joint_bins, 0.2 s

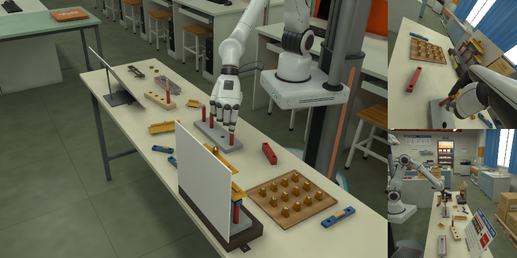R joints -33 16 120 56 28 -98, 466 386 93, 1 3 -100, 35 94 3, 2, tips 22 49 177, 23 81 178, 10 64 90, -15 61 79, -31 59 72. Torso joints 476. Base. Camera 788 1483 781, -14 -84 -52, -98 18 -2

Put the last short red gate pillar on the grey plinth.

128 130 129 135 127 122 0 128 128 128 128 128 128 128 128 128 128 128 128 128 128 128 128 128 128 128
